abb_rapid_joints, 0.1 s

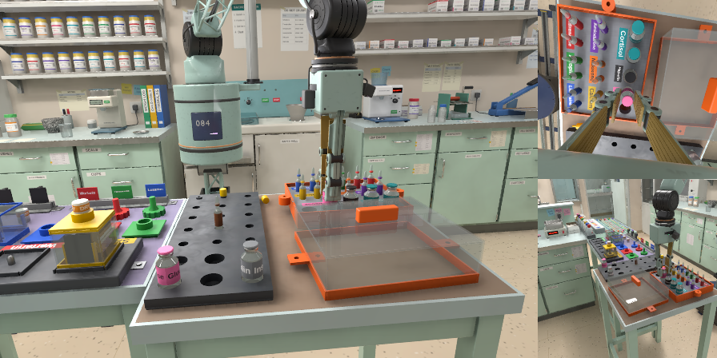R joints -21 61 79 0 40 -68, 894 326 78, -1 -1 -100, 100 -1 0, 31. Torso joints 264. Base. Camera 1572 137 306, -96 8 -29, 9 100 -3
MoveAbsJ [-20.7,61.0,79.1,-0.4,40.3,-68.5], vmax, fine, tool0;
g_MoveTo 30.7;
Set_torso [263.8];
Set_base [0.0,0.0,0.0];

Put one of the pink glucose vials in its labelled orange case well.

MoveAbsJ [-20.8,61.7,79.3,-0.5,39.1,-68.4], vmax, fine, tool0;
g_MoveTo 26.9;
Set_base [0.0,-0.2,0.0];
